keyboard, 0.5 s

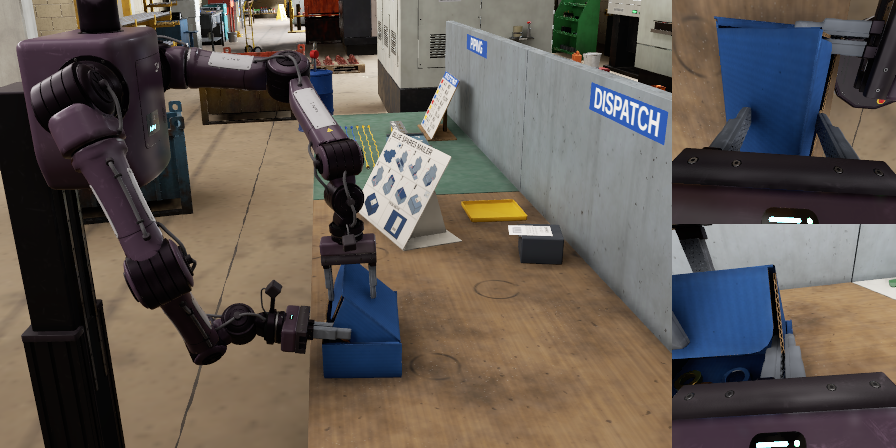R -6 661 1216, 99 10 -3, -3 0 -100, 2. L 11 617 1303, 5 100 0, -100 5 4, 75. Base. Camera 759, -1 34 94, 100 4 0

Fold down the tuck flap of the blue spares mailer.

R> a3 z12 L> w1 x1
